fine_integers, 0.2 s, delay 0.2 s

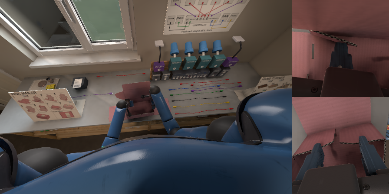R 442 -130 92, 0 0 -100, -100 3 0, 63. L 496 63 60, 45 -21 -87, -11 -98 18, 0. Base. Camera 93 -10 887, 48 -8 -88, -16 -99 0
44234,-12984,9195,-21909,22498,-15,6313,49624,6302,6021,28526,-898,6945,0,0,0,0

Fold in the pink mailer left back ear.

44221,-13039,8624,-21908,22520,31,6346,50266,5922,6221,28603,-854,7014,2000,4,-5,-3
